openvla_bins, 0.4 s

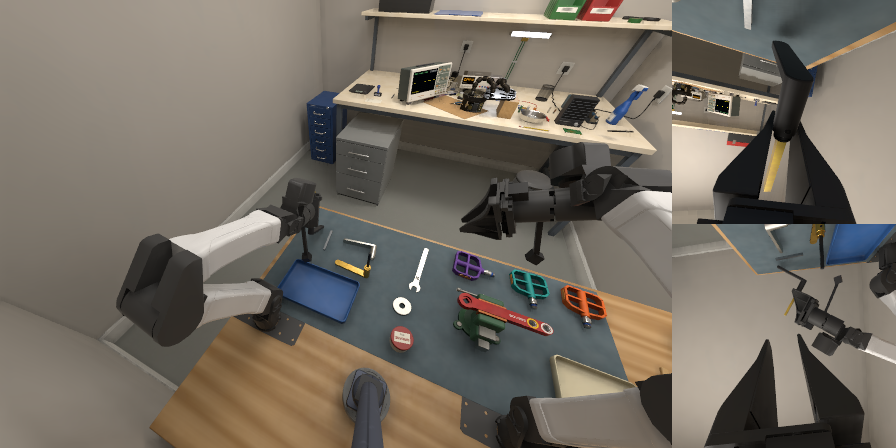R 295 2 522, -75 4 66, -43 73 -52, 26. L -77 -16 751, 15 -24 96, -99 -12 12, 18. Camera 643, 0 -68 -73

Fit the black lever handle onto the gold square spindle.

128 128 128 128 128 128 89 126 136 132 127 127 128 27
